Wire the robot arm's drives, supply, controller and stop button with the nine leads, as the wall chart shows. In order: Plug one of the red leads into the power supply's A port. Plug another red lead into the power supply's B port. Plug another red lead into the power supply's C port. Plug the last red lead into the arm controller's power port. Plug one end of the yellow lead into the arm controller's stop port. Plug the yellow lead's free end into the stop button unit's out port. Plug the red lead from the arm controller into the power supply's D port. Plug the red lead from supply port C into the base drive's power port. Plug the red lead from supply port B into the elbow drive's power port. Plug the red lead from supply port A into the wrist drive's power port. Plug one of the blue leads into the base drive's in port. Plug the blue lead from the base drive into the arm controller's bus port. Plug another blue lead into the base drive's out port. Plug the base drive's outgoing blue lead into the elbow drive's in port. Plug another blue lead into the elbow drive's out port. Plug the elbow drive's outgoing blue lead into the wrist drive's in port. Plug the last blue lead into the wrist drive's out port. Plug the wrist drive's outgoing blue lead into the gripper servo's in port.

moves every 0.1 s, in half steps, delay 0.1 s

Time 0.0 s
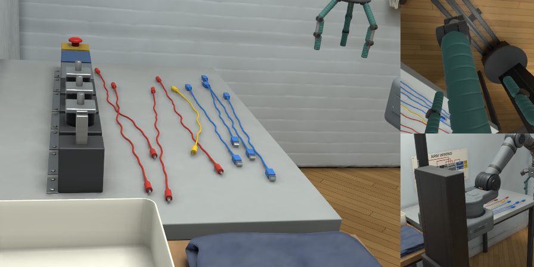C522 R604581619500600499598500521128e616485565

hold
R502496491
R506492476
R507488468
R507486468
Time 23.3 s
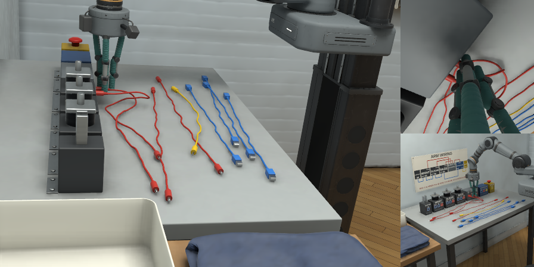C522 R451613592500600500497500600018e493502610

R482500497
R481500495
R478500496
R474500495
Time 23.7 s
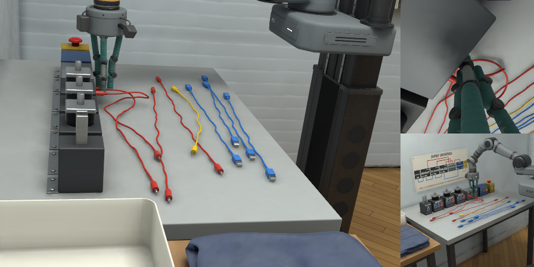C522 R450613592501600500498500600018e492504610

R471500495
R474500495
R497502500499498502500
hold
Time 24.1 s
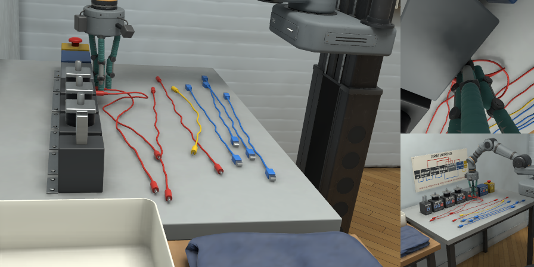C522 R449613592502600500498500600018e491505610

hold
hold
hold
hold
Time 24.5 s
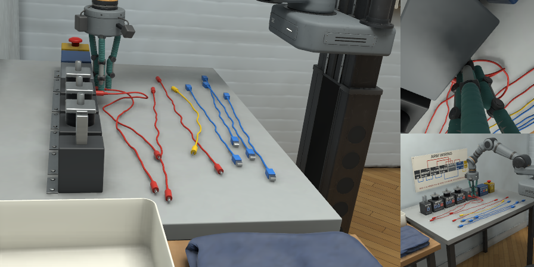C522 R449613592501600500497500600018e492504610

R500500500500500503500
R502500501
hold
hold
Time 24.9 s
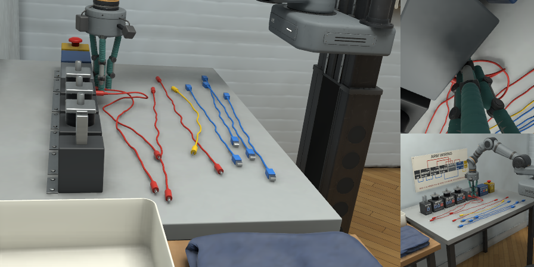C522 R449613592500600500497500600018e492503610

hold
hold
R502500501500500500510
R502496501502500501505
R506482502
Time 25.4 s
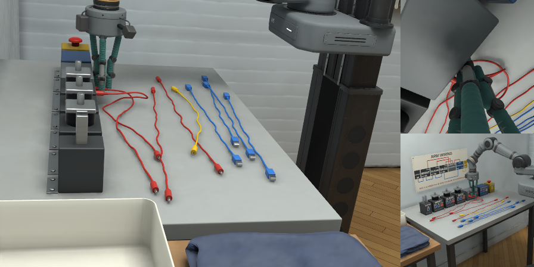C522 R449613592500600500497500600019e492503610

R512466501
R525460504498502499500
R532460507500506497500
R531472512501514498500
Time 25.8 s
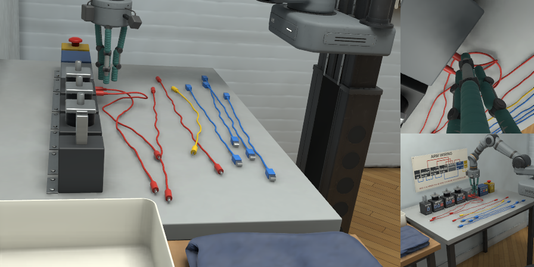C522 R453606593499600500499500600023e496497610

R528484516501526498500
R529492525501536498500
R533494536500544500500
R537496547500554500500
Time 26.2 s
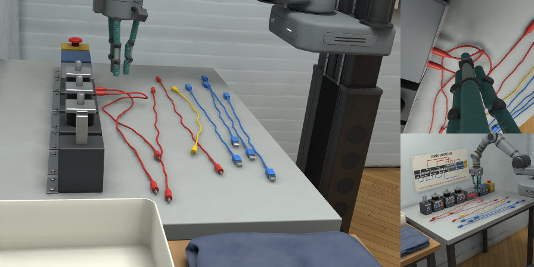C522 R459602597500600500520500598023e500490612

R541498555500562500500
R541500558500564497500
R540500559500564497500
R540500559501564498500
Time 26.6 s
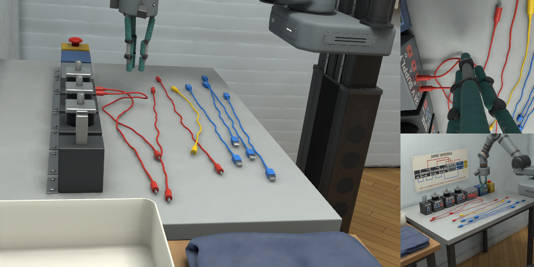C522 R468602610500600500563500578023e505484618

R543500559501566498500
R540500556501564498500
R537500554501560498500
R533500546501552498500
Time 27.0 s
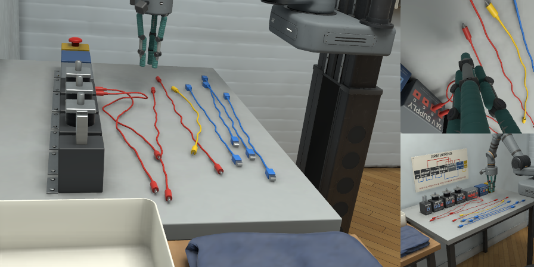C522 R476602621500600500590500543023e509479625

R528500539501542498500
R521500532502532501500
R517500523503526500500
R510500513501514498500
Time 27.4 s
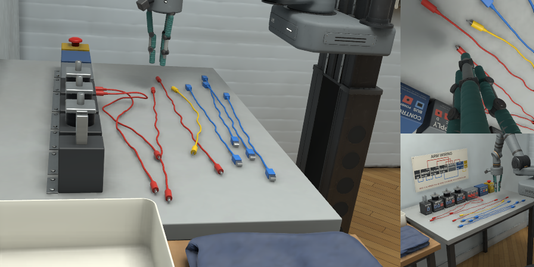C522 R482602630500600500599500511023e512477630

hold
hold
hold
R496520492500502500509
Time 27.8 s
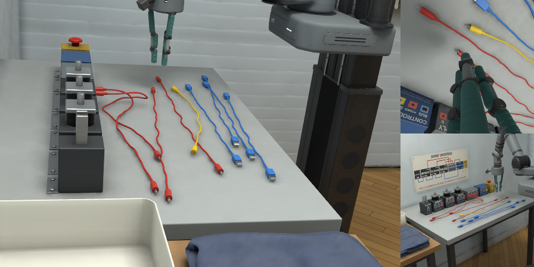C522 R483602632500600500600500504023e513477631

R492542484500504500500
R489558481500504500500
R488564483
R493556489
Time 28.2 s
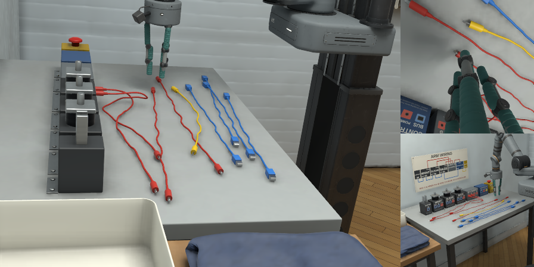C522 R482612628501600500600499502032e507483629

R498546496
R500534500
R500524500
R498514499
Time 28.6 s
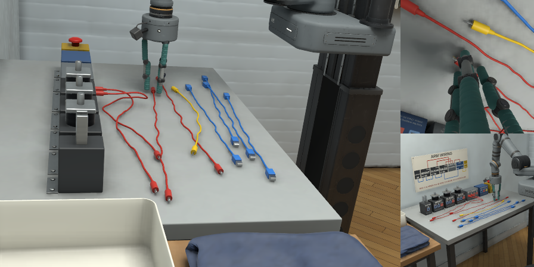C522 R481621627501600500600499502032e500491628

R497506500
hold
hold
R500500500
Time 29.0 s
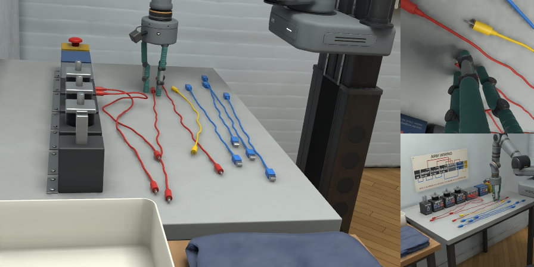C522 R481623627500600500600500502032e499493628

hold
R500500500500502500481
hold
hold
hold
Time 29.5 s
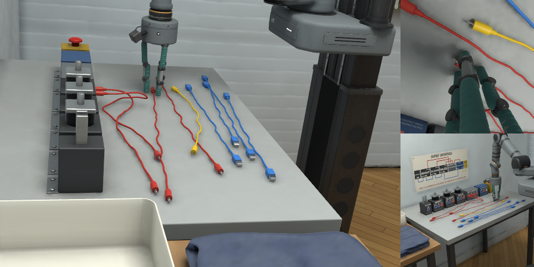C522 R481623627500600500600500501027e499493628

hold
hold
hold
hold
